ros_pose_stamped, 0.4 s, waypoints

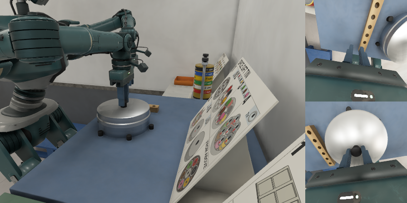R 397 -3 100, -1 0 -100, 1 -100 0, 31. L 347 198 113, 0 0 -100, -1 -100 0, 18. Base. Camera 676 -642 365, -24 90 -36, 97 26 0
right_pose: {position: {x: 0.3971, y: -0.0027, z: 0.1005}, orientation: {x: 1.000, y: 0.005, z: -0.003, w: 0.000}}
right_gripper: {position: 0.0308}
left_pose: {position: {x: 0.3470, y: 0.1975, z: 0.1133}, orientation: {x: 1.000, y: -0.004, z: 0.002, w: 0.001}}
left_gripper: {position: 0.0185}
base: {forward: 0.0000, left: 0.0000, turn_left: 0.000}

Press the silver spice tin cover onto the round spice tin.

right_pose: {position: {x: 0.3964, y: -0.0029, z: 0.0976}, orientation: {x: 1.000, y: 0.000, z: 0.000, w: 0.000}}
right_gripper: {position: 0.0408}
left_pose: {position: {x: 0.3480, y: 0.1977, z: 0.1128}, orientation: {x: 1.000, y: -0.007, z: 0.006, w: 0.003}}
base: {forward: 0.0008, left: -0.0004, turn_left: 0.000}
